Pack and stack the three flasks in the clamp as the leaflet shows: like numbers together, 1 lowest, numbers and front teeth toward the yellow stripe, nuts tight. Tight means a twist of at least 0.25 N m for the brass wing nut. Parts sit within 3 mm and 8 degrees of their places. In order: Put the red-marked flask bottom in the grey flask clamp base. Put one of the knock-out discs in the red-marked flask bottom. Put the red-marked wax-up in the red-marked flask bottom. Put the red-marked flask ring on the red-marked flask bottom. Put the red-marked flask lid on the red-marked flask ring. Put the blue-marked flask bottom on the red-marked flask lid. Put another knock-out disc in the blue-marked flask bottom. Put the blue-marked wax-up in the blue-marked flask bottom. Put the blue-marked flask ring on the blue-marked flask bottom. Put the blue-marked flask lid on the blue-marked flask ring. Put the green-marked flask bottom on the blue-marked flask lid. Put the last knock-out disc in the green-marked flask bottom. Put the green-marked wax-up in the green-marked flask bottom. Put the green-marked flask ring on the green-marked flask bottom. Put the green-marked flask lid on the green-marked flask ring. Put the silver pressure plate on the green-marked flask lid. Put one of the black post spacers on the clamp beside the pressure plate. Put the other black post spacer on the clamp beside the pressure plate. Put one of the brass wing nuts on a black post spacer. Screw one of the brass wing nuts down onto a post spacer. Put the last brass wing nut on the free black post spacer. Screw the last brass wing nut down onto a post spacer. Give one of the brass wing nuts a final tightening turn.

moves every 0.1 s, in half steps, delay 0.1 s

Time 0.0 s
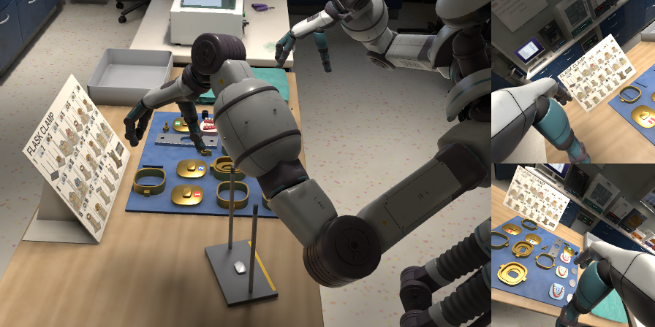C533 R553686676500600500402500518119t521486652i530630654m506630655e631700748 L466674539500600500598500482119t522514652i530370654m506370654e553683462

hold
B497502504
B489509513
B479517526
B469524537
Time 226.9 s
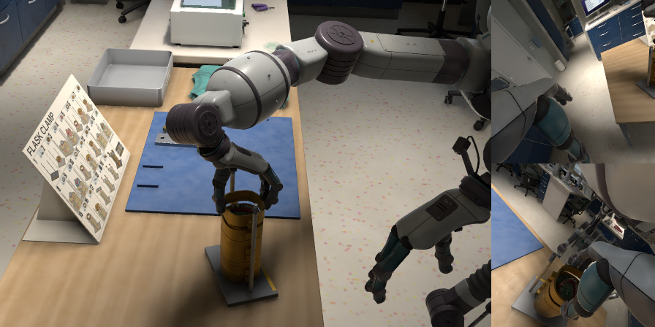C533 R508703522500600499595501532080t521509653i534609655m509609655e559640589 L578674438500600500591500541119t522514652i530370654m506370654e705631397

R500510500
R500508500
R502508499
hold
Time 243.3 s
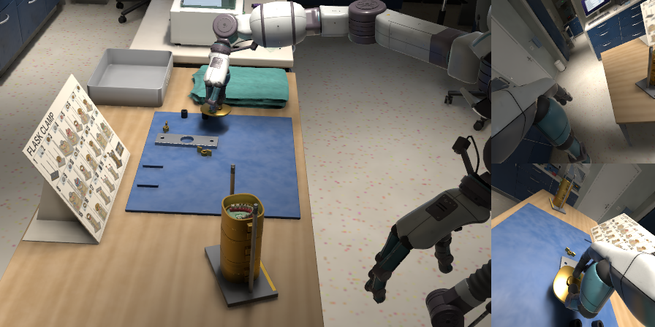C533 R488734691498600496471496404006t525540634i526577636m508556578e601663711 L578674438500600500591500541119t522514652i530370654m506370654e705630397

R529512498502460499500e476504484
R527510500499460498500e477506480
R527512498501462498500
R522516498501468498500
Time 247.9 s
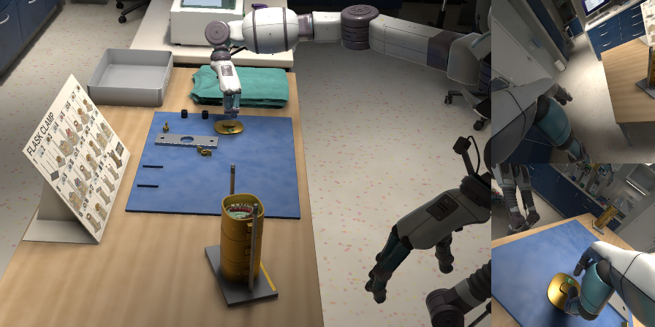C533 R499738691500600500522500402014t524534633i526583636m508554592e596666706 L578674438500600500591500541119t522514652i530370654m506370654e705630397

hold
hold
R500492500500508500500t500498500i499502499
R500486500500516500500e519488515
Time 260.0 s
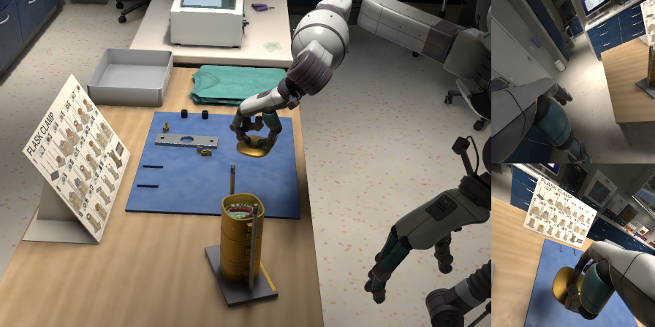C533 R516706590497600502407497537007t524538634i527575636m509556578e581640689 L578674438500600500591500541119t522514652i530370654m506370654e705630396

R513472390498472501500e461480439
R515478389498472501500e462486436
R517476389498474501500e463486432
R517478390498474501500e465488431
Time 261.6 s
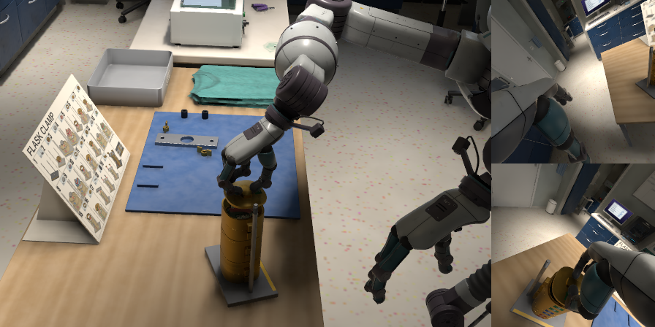C533 R508697522498600500405498469007t524538634i527575636m509556578e560636644 L578674438500600500591500541119t522514652i530370654m506370654e705630396

R497510503499500502500
hold
Rt503517491i502485491
hold
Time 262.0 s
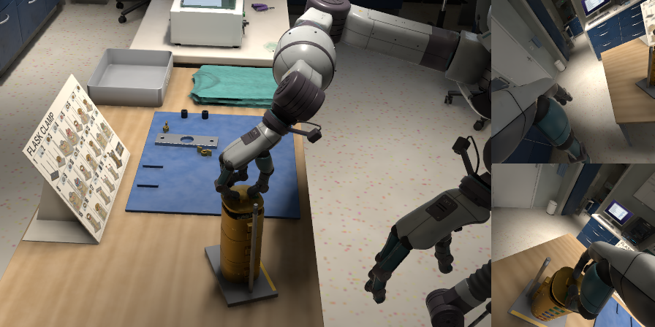C533 R508698522497600499405497469007t524538634i527575636m509556578e559638644 L578674438500600500591500541119t522514652i530370654m506370654e705630397

hold
hold
hold
R502498499
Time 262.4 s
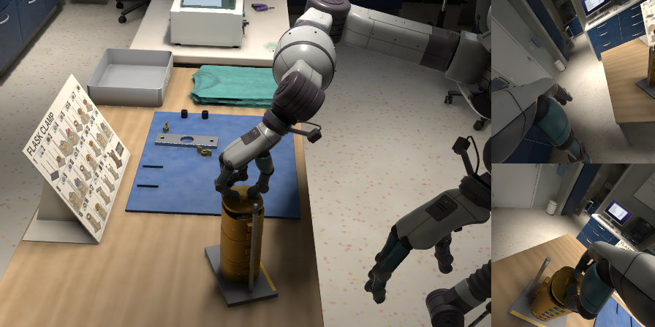C533 R508699522497600499405497469008t526537634i526575636m509556578e559638644 L578674438500600500591500541119t522514652i530370654m506370654e705630397

R503500497499500498500
R505504494
R503506495498500499500
R501506498
R500506500
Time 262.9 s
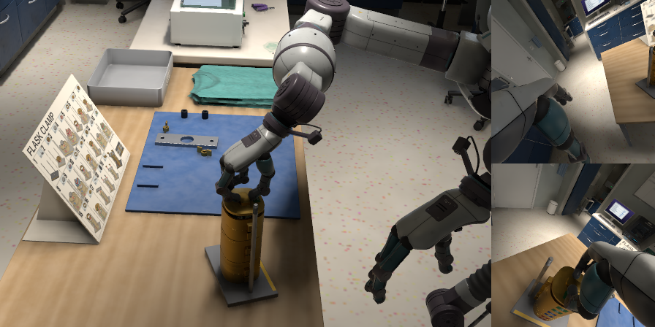C533 R508700521498600498405498469008t526537634i526575636m508556578e559639644 L578674438500600500591500541119t522514652i530370654m506370654e705630397

R501506502
R500508500
R500508500
R502508499
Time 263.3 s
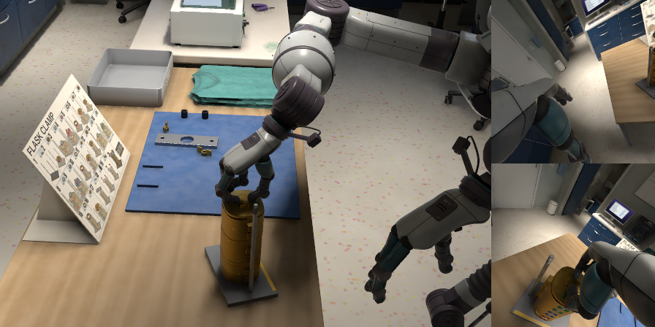C533 R508701521498600498405497469008t526537634i526575636m509556578e559640644 L578674438500600500591500541119t522514652i530370654m506370654e705630397

R502510499
R500498500t500517491
hold
hold
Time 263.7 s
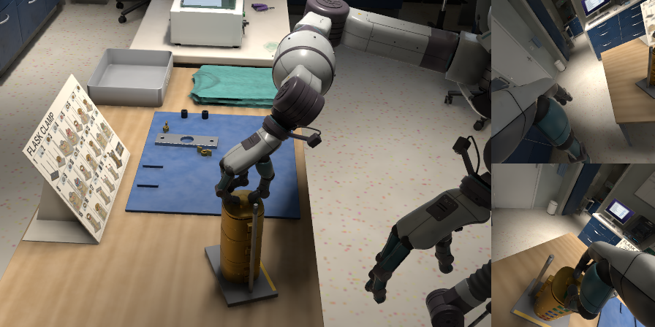C533 R508702521498600498405498469008t525538634i526575636m509556578e559640644 L578674438500600500591500541119t522514652i530370654m506370654e705630397

hold
hold
hold
hold
R500500500500498500500
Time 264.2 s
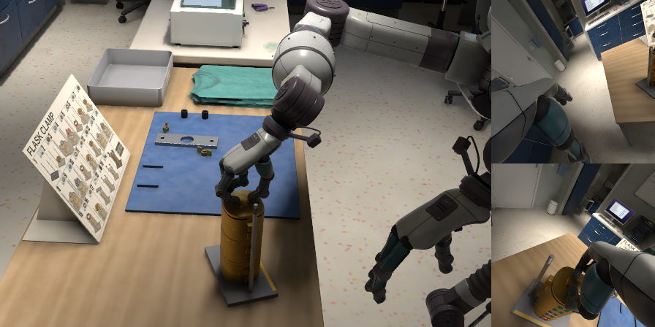C533 R508702521498600498405498469008t524537634i526575636m509556578e559640644 L578674438500600500591500541119t522514652i530370654m506370654e705630397

R502502499500496500500
R502504499500494500500
R500506500500494500500
hold
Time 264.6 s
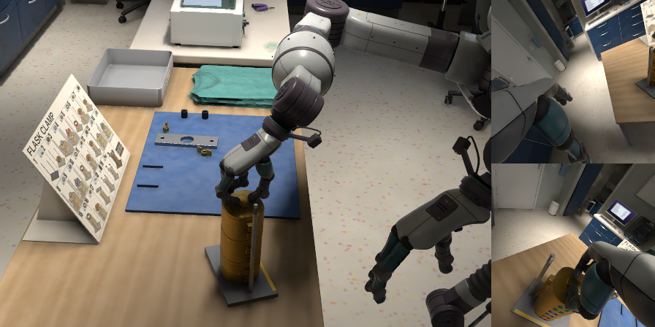C533 R509702521498600498406498466007t524538634i526575636m509556578e559641645 L578674438500600500591500541119t522514652i530370654m506370654e705630396

R501500502500498500500
R501502502
hold
hold
R500498500
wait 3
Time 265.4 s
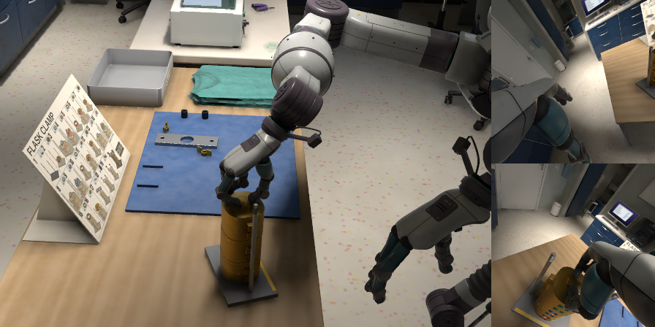C533 R509702521498600498406498465008t524537634i526576636m509556578e559641645 L578674438500600500591500541119t522514652i530370654m506370654e705630397

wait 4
R500500500t501513494i502488494
Rt501504498i501496498
Rt500499500i500501500
hold
Rt500499500i500502500
Rt500498500i500502500m500500501
Rt500496500i499506500m500499506
Ri499505499m500500507
Rt500499499m500500507
Rm500500507
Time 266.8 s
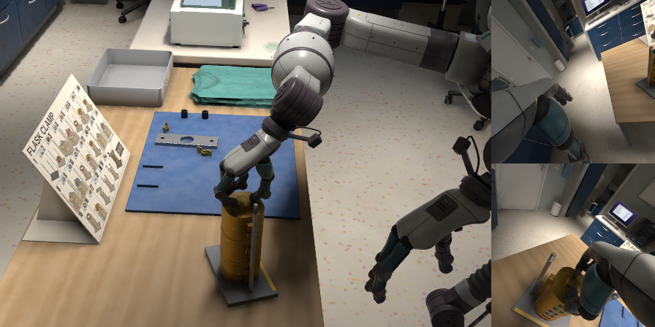C533 R509702521498600498406498465014t524534634i526581635m508556585e559641645 L578674438500600500591500541119t522514652i530370654m506370654e705630397

R500498500t500501500m500499506
R500484500502500499500m500499506
R500470500501500498500
R500456500503500497500
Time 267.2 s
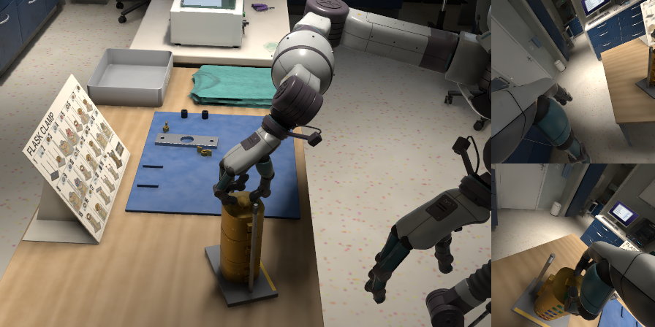C533 R509699521499600499406498465013t524534633i526582635m508554592e559640645 L578674438500600500591500541119t522514652i530370654m506370654e705630397

R500454500
R500466500
hold
hold
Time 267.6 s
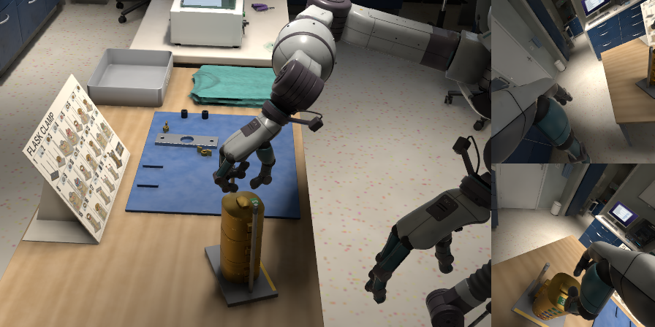C533 R509693521500600500406500465013t524534634i526582635m508554593e560637644 L578674438500600500591500541119t522514652i530370654m506370654e705630396

hold
hold
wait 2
Rt500497505i500505507m500500505
Rt500484515i500520517m499502525
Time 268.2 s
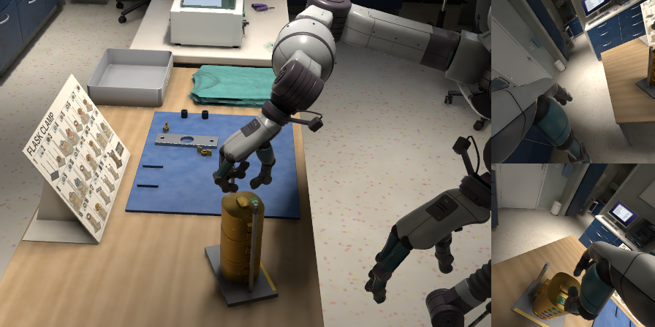C533 R509693521500600500406500465014t524534634i526583637m508554594e560637644 L578674438500600500591500541119t522514652i530370654m506370654e705630396

Rt499467520i504536519m498527551
Rt501459513i505536511m500566554
Rt499468504i506526502m501565536
Rt498482498i505512498m503549512
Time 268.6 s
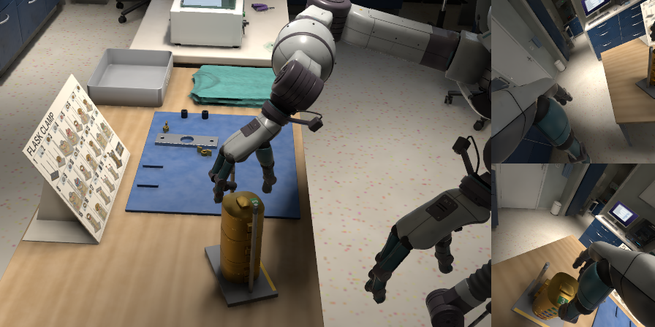C533 R509693521500600500406500465101t524494653i530624655m507607654e560637644 L578674438500600500591500541119t522514652i530370654m506370654e705630397

Ri504506499m502523501
hold
hold
hold
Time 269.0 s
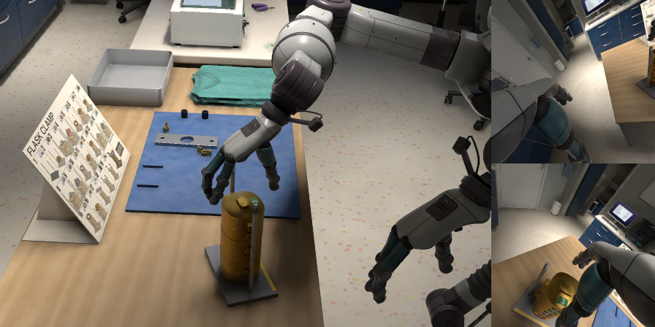C533 R509693521500600500406500465119t522487652i534628654m509630655e560637644 L578674438500600500591500541119t522514652i530370654m506370654e705630397

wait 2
R494478516499496498500t500510502i500496501m500497500e506486513
R490454536499494498500t500513502i500492501m500493500e512474534
R483440561500490500500t500515501i500490500m500490499e520478554
R481446577500488500500t500513500i500494498m500489499e527488569
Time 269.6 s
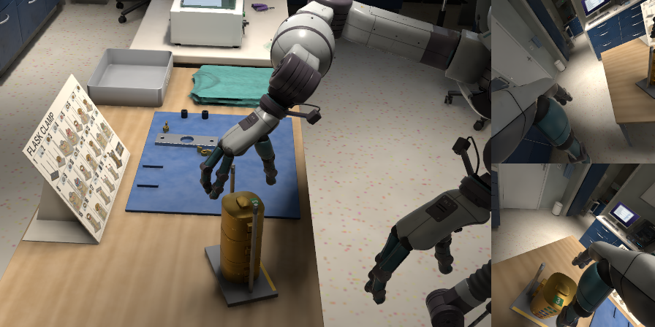C533 R507689524500600500407500463110t522494653i533622656m509627655e561634647 L578674437500600500591500541119t522514652i530370654m506370654e705630396

R477458584500486500500t499511500i500497498m500489500e529494575
R475478585500486500500t499506500i500497499m500489500e527502569
R472498588500486500500t500506500i500494500m500489500
R471512592499486498500i500490500m500495500
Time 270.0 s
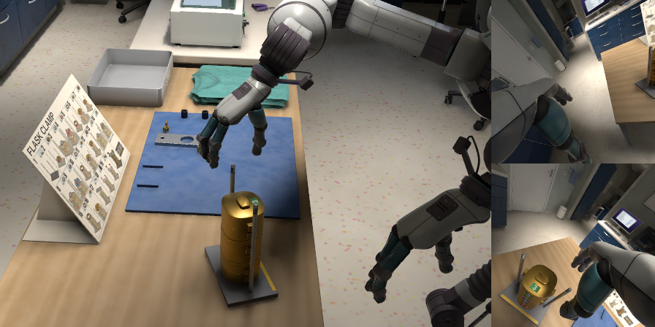C533 R502680543500600500412500453084t521508653i533615655m509612654e568634665 L578674438500600500591500541119t522514652i530370654m506370654e706630397

R472534600499486498500i500491500m500495500e533534576
R470540603500486500500i500496500m500496500
R470544603500486500500t500501500i501500500m500498500
R472548602500486500500t500509500i500497500m500496500
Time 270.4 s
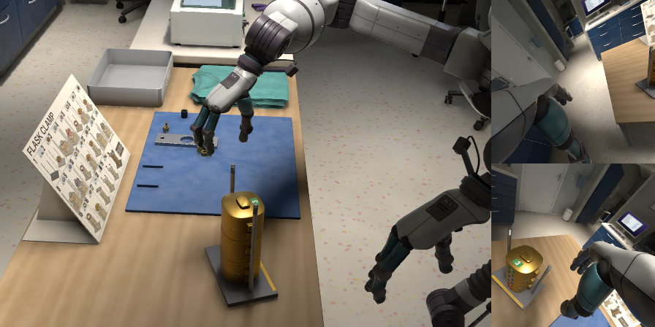C533 R496687563500600500417500445073t522512653i533605655m509605654e574642680 L578674438500600500591500541119t522514652i530370654m506370654e706629396

R470544601500486500500t500501500i500499500m500499500e537538560
R470542603500486500500t500499500e538532556
R470540603500486500500m500501500e536532550
R470536603500486500500e531528541
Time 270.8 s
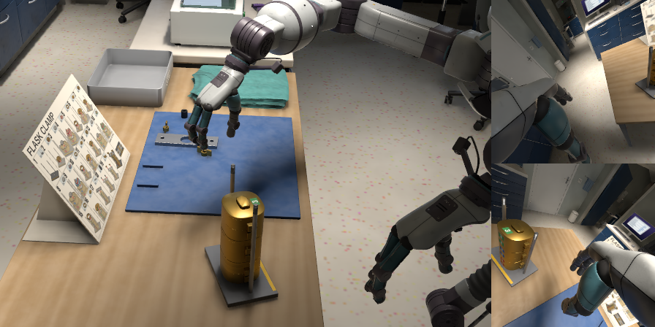C533 R490696584500600500423500436070t522514653i534604655m509604654e582649692 L578674438500600500591500541119t522514652i530370654m506370654e706630397

R470542603499486498500e532530538
R470542603500486500500t500499500e529530533
R470542603500486500500e525530528
R470546603502486499500e521530523
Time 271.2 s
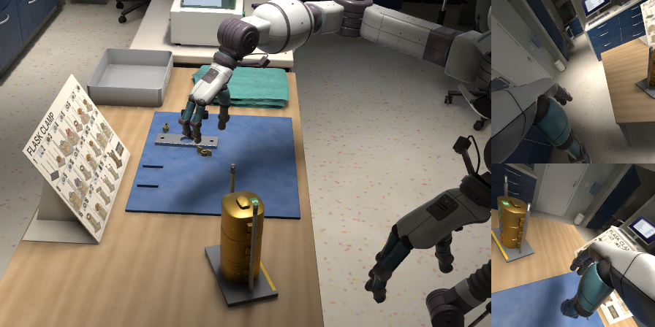C533 R485703602500600500429500429071t522512653i534604655m509604654e587653697 L578674438500600500591500541119t522514652i530370654m506370654e706630397

R470544603500486500500e515528516
R472544600500486500500e515528514
R472546600500486500500e509528508
R472546600502484499500e505528503
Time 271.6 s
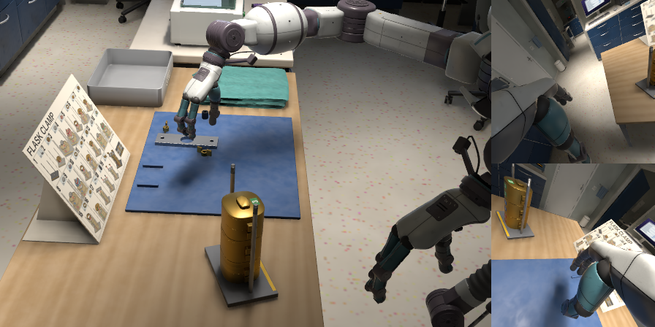C533 R478713625500600500438500422072t521512653i534604655m509604654e591661702 L578674438500600500591500541119t522514652i530370654m506370654e705630397

R470542603500484500500e501528498
R472544602502486499500e493526492
R470540603500486500500e490522486
R472542600502486499500e481520479
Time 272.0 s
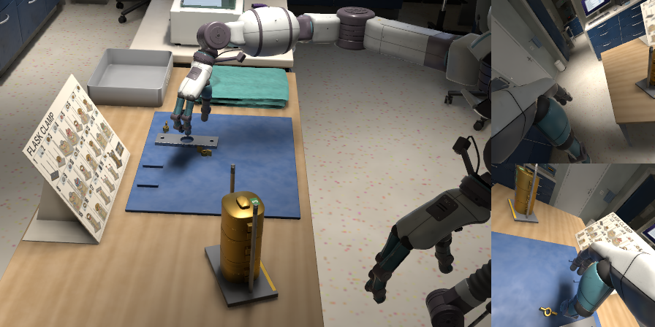C533 R472722647500600500447500415072t521512653i534604655m509604654e590667700 L578674438500600500591500541119t522514652i530370654m506370654e706630397

R473550592502488499500e477522473
R477554576502490501500e475524472
R485552548502492501500e480520477
R492540523
